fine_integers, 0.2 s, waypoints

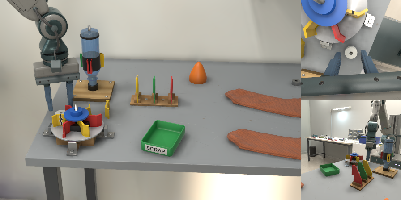R 435 -16 43, 2 -6 -100, -93 -38 0, 42. Camera 751 -1093 678, -6 87 -49, 100 7 0
43480,-1554,4300,25764,-17363,804,4235

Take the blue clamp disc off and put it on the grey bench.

43969,-2195,6776,26152,-15538,2234,4835
